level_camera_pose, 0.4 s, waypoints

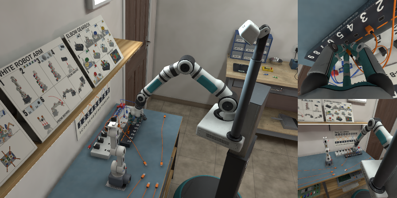R -62 1196 1573, -25 97 7, -93 -26 26, 16, tips 0 -14 147, 13 -4 147, 12 12 148, -12 11 147, -13 -4 146. Base. Camera 1289, 3 53 85, 100 -5 0
R484799643475597507407474526016t500500500i500500500m500500500r500500500l500500500 B500500500

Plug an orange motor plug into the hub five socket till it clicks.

R484801643475597507407474526021m465493481r536497482
